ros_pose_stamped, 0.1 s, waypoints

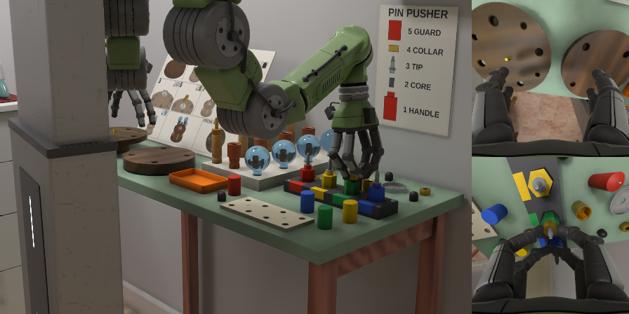R 454 -120 73, 1 -14 -99, 100 2 0, 17, tips 19 -16 146, 18 17 146, -18 6 143, -18 -6 143. L 196 494 109, 0 0 -100, 34 -94 0, 126, tips 18 74 147, 18 -74 147, -18 -74 147, -18 74 147. Base. Camera -421 -1125 448, 49 84 -25, 86 -50 0
right_pose: {position: {x: 0.4545, y: -0.1199, z: 0.0728}, orientation: {x: 0.697, y: 0.713, z: -0.049, w: 0.053}}
right_gripper: {position: 0.0167}
right_thumb: {thumb_x: 0.0185, thumb_y: -0.0161, thumb_z: 0.1462}
right_index: {index_x: 0.0184, index_y: 0.0166, index_z: 0.1462}
right_middle: {middle_x: -0.0184, middle_y: 0.0056, middle_z: 0.1425}
right_ring: {ring_x: -0.0184, ring_y: -0.0057, ring_z: 0.1426}
left_pose: {position: {x: 0.1958, y: 0.4941, z: 0.1093}, orientation: {x: -0.985, y: -0.174, z: 0.000, w: 0.001}}
left_gripper: {position: 0.1261}
left_thumb: {thumb_x: 0.0184, thumb_y: 0.0740, thumb_z: 0.1466}
left_index: {index_x: 0.0184, index_y: -0.0741, index_z: 0.1465}
left_middle: {middle_x: -0.0184, middle_y: -0.0741, middle_z: 0.1465}
left_ring: {ring_x: -0.0184, ring_y: 0.0741, ring_z: 0.1465}
base: {forward: 0.0000, left: 0.0000, turn_left: 0.000}

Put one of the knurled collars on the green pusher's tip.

right_pose: {position: {x: 0.4460, y: -0.1166, z: 0.0710}, orientation: {x: 0.864, y: 0.499, z: -0.066, w: 0.038}}
right_gripper: {position: 0.0024}
right_thumb: {thumb_x: 0.0185, thumb_y: -0.0147, thumb_z: 0.1457}
right_index: {index_x: 0.0184, index_y: 0.0141, index_z: 0.1452}
right_middle: {middle_x: -0.0184, middle_y: 0.0046, middle_z: 0.1420}
right_ring: {ring_x: -0.0184, ring_y: -0.0047, ring_z: 0.1421}
left_pose: {position: {x: 0.1957, y: 0.4941, z: 0.1089}, orientation: {x: -0.985, y: -0.174, z: 0.000, w: 0.001}}
base: {forward: -0.0001, left: -0.0001, turn_left: 0.000}
